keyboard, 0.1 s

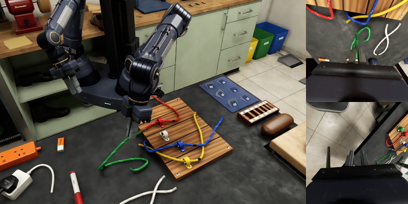R -333 588 794, 33 91 -25, 91 -38 -17, 20. L -81 581 535, -22 93 -28, 55 -12 -82, 7. Camera 1558, -1 64 77, 100 1 0

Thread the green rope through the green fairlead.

L> a10 r1 w21 e1 x7
